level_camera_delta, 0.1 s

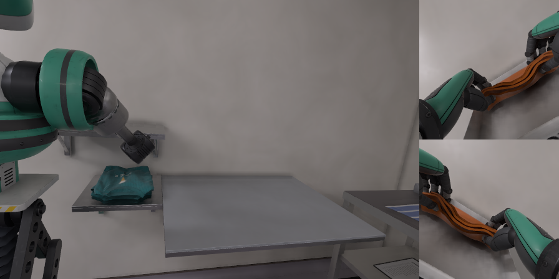R -594 159 1158, -34 74 58, -24 -66 71, 6, tips 18 37 124, 24 57 126, 5 58 125, -13 53 122, -28 53 109. L -735 157 1123, 5 72 69, 9 68 -73, 5, tips 17 -39 124, 21 -59 126, 3 -59 125, -13 -52 122, -28 -53 109. Base. Camera 1354, 2 19 98, 100 -9 0

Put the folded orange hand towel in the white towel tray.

R496498502499500500501t498493500i498506499m499506500r501510500l499512500 L501496504499499499502t498509501i500495499m501494500r501489500l500488500 B500500500
